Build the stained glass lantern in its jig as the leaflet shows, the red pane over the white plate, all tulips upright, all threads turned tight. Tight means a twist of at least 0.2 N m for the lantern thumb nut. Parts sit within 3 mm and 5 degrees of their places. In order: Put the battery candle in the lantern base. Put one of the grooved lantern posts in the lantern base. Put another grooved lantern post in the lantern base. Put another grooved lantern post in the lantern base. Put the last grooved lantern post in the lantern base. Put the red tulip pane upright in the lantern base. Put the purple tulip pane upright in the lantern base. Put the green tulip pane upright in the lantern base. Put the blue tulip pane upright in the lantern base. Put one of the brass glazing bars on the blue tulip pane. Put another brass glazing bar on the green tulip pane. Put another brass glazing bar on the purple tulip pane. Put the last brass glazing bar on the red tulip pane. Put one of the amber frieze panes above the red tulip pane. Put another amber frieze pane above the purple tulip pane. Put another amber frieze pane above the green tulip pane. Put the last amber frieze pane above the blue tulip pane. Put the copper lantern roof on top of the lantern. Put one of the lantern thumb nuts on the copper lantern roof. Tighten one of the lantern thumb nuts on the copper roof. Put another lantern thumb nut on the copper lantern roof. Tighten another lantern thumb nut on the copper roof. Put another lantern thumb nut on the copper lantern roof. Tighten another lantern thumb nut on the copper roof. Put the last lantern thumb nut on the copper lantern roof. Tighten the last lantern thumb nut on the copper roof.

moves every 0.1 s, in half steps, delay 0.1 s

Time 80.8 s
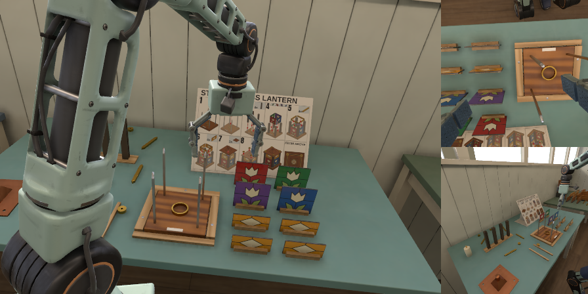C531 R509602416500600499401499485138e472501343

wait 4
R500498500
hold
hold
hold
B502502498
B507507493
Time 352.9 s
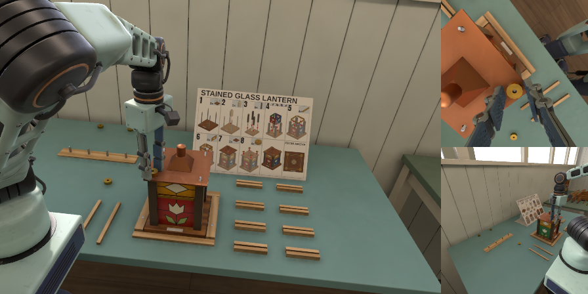C531 R465612412501600500462500408033e457521326

R500500500500396500500
R500500500497398499500e553560494
R500500500497422499500
R500500500500464500500
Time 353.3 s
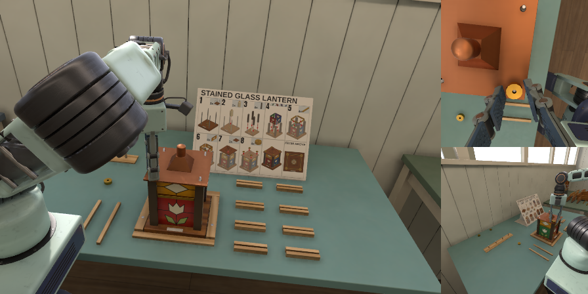C531 R466612411501600500537500407033e469534324

hold
hold
hold
R500500500500500500467
hold
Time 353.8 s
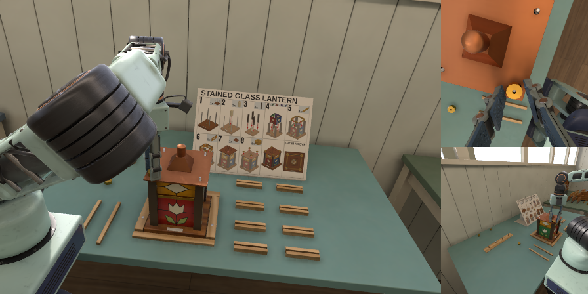C531 R466612411501600500545500411033e471537323

hold
hold
hold
hold
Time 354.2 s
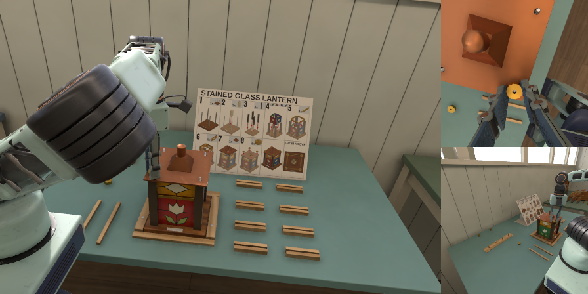C531 R466612411501600500545500411023e471537323

R500500500500524500500
R500500500500566500500
R500500500500594500500e456446507
R500500500500602500500
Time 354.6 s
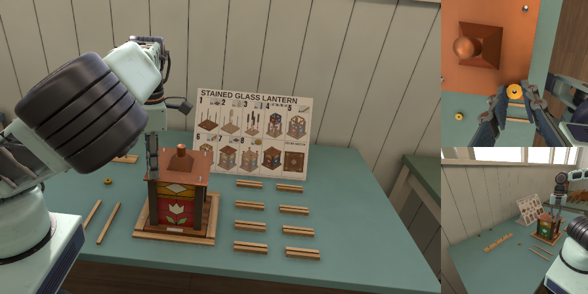C531 R466612411501600500524500403023e468533324

R500500500500600500500
R500500500500602500500e442442516
R500500500500602500500
R500500500500600500500
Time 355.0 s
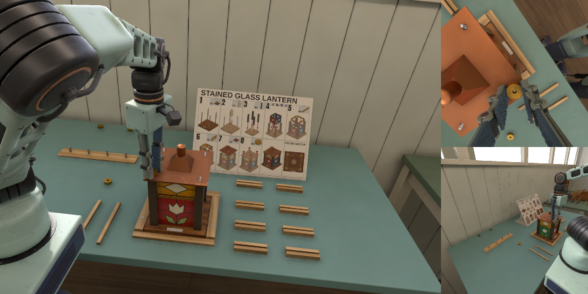C531 R466612411501600500448501414023e456520327

R500500500502602499500
R500500500502604499500e435452533
R500500500500602500500
R500500500500600500500
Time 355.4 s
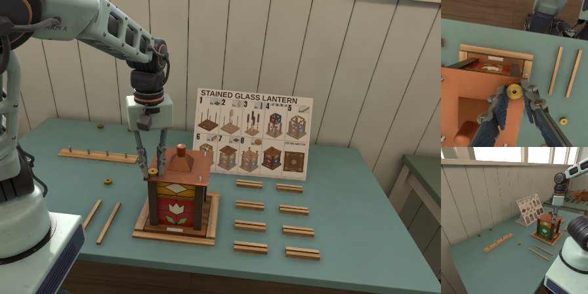C531 R465612411501600500403501476023e441508333

R500500500500602500500e437468545
R500500500500604500500
R500500500500602500500
R500500500500600500500e454482539
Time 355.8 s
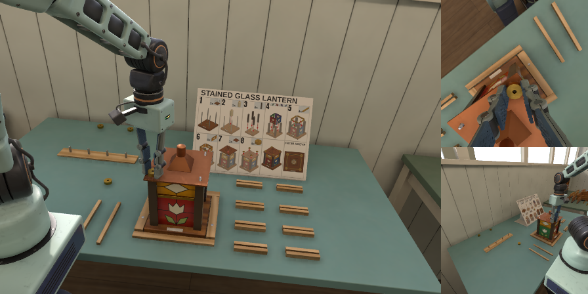C531 R465612411501600500414501551023e427501343

R500500500502602499500
R500500500502600499500
R500500500500602500500
R500500500501602502500
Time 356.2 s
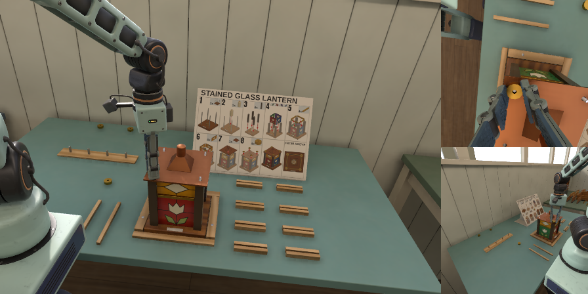C531 R465612411501600500474501597023e418498351

R500500500503604501500e489498510
R500500500502602499500
R500500500502602499500
R500500500502602499500
